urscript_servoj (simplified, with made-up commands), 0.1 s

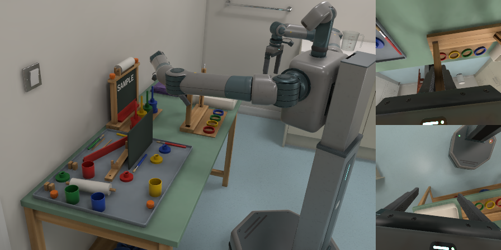R joints 104 75 -91 131 -79 97 -123, 423 -384 993, 1 0 -100, 0 100 0, 128. L joints 85 24 -87 64 121 -107 -113, 606 136 922, -59 -24 -77, 38 -92 0, 23. Torso joints 653. Base. Camera -432 1506 1671, 54 -71 -46, -78 -62 6
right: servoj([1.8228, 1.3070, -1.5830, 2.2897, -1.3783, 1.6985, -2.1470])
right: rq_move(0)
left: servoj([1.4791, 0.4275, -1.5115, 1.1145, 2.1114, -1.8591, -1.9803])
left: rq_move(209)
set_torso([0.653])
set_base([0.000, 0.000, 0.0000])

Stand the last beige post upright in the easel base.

right: servoj([1.8222, 1.3080, -1.5834, 2.2890, -1.3788, 1.6979, -2.1485])
left: servoj([1.4748, 0.4245, -1.5116, 1.1087, 2.1076, -1.8588, -1.9841])
left: rq_move(254)
set_base([0.000, 0.000, -0.0002])
